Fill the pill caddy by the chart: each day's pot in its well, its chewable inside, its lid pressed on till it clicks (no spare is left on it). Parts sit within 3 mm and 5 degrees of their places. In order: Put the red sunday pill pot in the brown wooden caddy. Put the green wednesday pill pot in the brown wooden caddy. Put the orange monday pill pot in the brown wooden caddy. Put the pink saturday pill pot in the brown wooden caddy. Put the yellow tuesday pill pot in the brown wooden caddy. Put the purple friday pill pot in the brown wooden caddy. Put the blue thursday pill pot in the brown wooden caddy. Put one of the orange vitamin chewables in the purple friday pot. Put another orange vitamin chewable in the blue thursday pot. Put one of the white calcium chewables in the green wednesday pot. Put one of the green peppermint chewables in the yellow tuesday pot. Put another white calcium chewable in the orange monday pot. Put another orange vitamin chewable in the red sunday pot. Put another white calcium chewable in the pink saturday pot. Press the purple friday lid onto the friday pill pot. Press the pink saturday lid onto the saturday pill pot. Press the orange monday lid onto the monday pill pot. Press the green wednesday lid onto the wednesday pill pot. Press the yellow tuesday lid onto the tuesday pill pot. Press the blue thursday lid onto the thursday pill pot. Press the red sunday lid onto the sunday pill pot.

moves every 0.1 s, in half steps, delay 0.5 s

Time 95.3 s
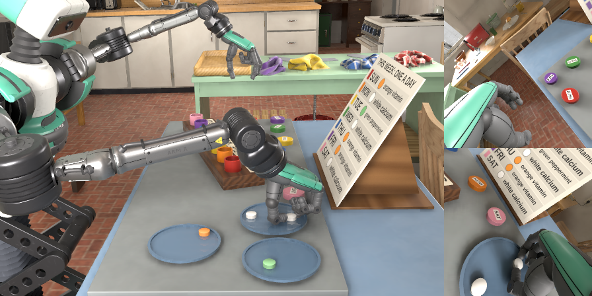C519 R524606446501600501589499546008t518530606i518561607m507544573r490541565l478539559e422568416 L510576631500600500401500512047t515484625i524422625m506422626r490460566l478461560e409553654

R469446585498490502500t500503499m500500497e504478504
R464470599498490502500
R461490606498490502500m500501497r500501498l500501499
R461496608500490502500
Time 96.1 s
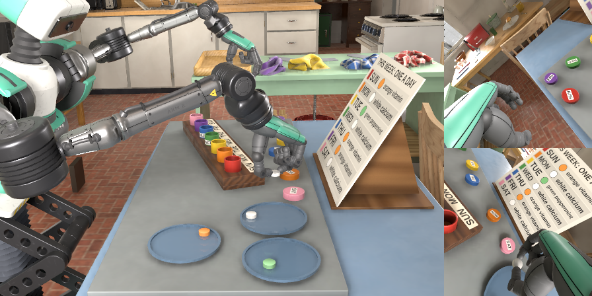C519 R517591465499600499584502554006t518532606i518561608m507544566r490541559l479540553e424562418 L510576631500600500401500512047t515484625i524422625m506422626r490460566l478461560e409553654

R461500608498490500500
R459500608500490500500
R461498608500490502500
R461498608500490502500e539488551
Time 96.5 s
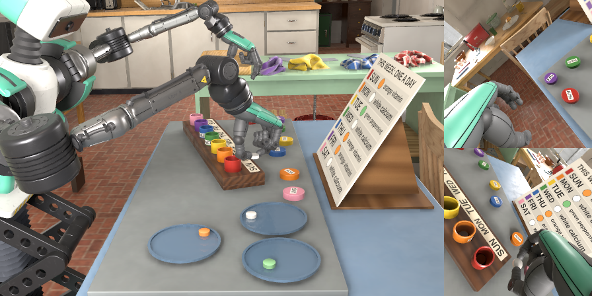C519 R509591487498600498581503559006t518532607i518561608m507545564r490541558l478541553e428561421 L510576631500600500401500512047t515484625i524422625m506422626r490460566l478461560e409553654

R461500608498490502500e539484557
R459500608498490502500e538486563
R461500608500492502500
R461498608500492500500
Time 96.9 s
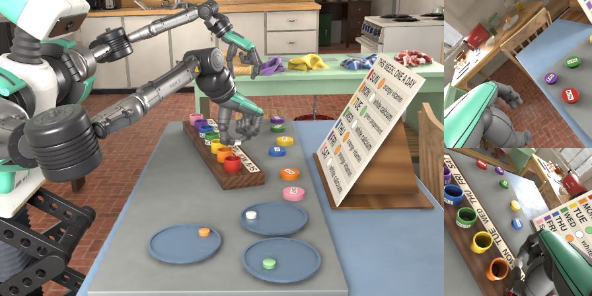C519 R501591510497600497576504565006t518532607i518561608m507545564r490541558l478541553e435560428 L510576631500600500401500512047t515484625i524422625m506422626r490460566l478461560e409553654

R461500608500490500500
R461498608500490500500e525486580
R461500608500492502500
R461500606500492500500
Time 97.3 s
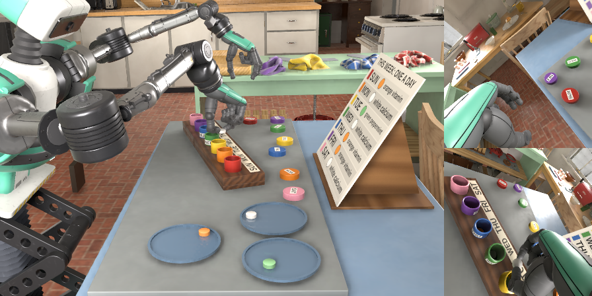C519 R493591532496600495571506570006t518532607i518561608m507545564r490541558l478541553e443558440 L510576631500600500401500512047t515484625i524422625m506422626r490460566l478461560e409554654

R461502604500490500500
R464502597500490500500
R473506577500494500500
R480510552500496500500e498496546
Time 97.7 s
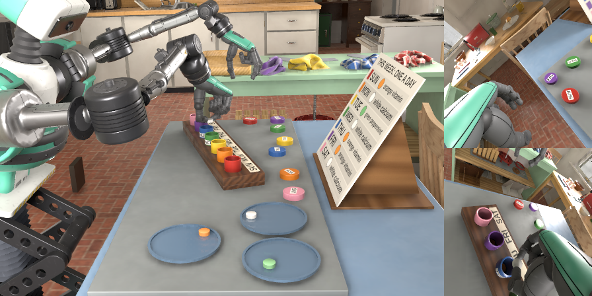C519 R486591555495600495567507574006t518532607i518561608m507545564r490541558l478541553e449556456 L510576631500600500401500512047t515484625i524422625m506422626r490460566l478461560e409553654

R490508523
R497502506
hold
hold
